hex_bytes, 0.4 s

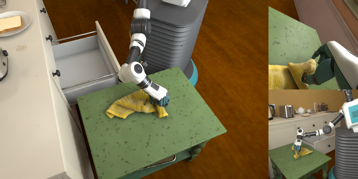R 125 793 511, 14 96 -23, 94 -20 -29, 40, tips 21 5 125, 15 75 126, 6 44 74, -10 41 66, -22 39 59. Camera 1383, 0 80 60, 100 0 0

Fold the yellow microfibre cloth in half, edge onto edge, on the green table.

86C57B4957C88699F6BD37BC8AF7F1800800800800800800800800800800800800
